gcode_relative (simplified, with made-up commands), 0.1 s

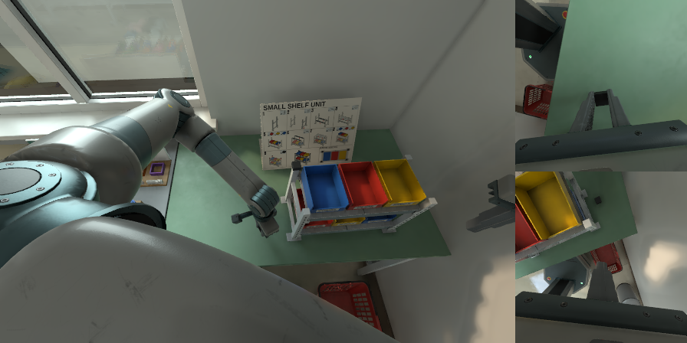R 505 -362 348, 0 1 -100, 1 -100 -1, 0. L 348 130 54, 0 0 -100, 56 83 0, 27. Base. Head 27 58. Camera 117 29 871, 47 24 -85, 45 -89 0

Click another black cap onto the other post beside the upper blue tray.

T2 G91 G1 X0.4 Y-0.8 Z12.0 A0.0 B0.0 C0.0 S0.0
